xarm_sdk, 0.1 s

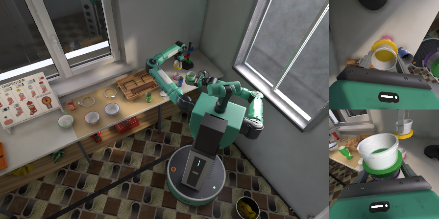R 496 340 139, 4 94 -34, 100 -5 -1, 87. L 607 518 173, 1 1 -100, -54 -84 -1, 65. Base. Camera -931 -5 1618, 55 23 -80, 42 -91 3
right.set_servo_cartesian([496.2, 340.1, 139.2, -178.9, -70.0, 86.3])
right.set_gripper_position(674)
left.set_servo_cartesian([607.1, 517.7, 172.8, -179.4, -0.2, -32.5])
left.set_gripper_position(499)
base.move(0.0, 0.0, 0.0)

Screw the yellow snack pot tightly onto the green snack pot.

right.set_servo_cartesian([536.2, 343.5, 98.7, -179.1, -70.4, 83.6])
right.set_gripper_position(630)
left.set_servo_cartesian([607.1, 517.4, 173.1, -179.4, -0.2, -32.5])
left.set_gripper_position(472)
base.move(0.0, -0.1, 0.0)
